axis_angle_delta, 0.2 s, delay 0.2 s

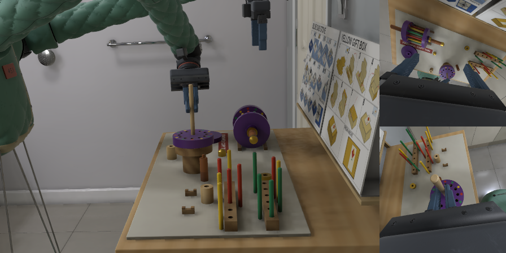R 691 -184 192, 0 -70 -71, -100 0 0, 11. L 896 -108 350, 0 0 -100, 0 -100 0, 110. Camera 647 -1591 509, 2 97 -26, 100 -4 -5

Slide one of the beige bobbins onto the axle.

right position: -0.1 0.0 0.0; rotation: 0.98 0.22 -0.01 0.7; gripper: 2.5
left position: -0.1 0.0 0.1
